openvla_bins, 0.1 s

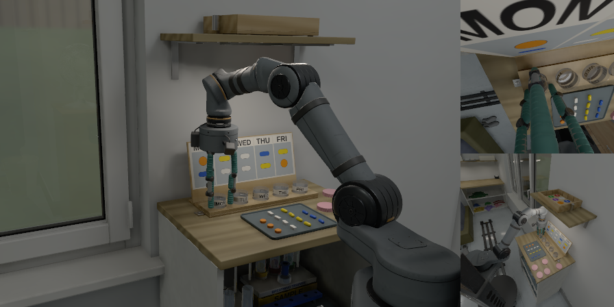R -34 121 1209, -2 97 25, 47 -21 86, 53. Base. Camera 1253, 2 -97 -25

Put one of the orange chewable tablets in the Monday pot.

128 128 128 128 128 128 111 128 128 128
